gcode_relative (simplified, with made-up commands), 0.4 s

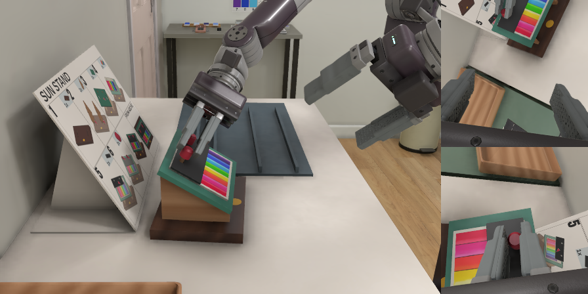R 692 118 144, 58 54 -61, 81 -30 50, 18. L 547 329 253, 54 -53 -66, -77 2 -64, 94. Base. Camera 861 832 443, -27 -88 -38, -96 29 1

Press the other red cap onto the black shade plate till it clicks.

T1 G91 G1 X1.8 Y0.1 Z-4.2 A0.2 B-0.1 C-0.2 S0.0
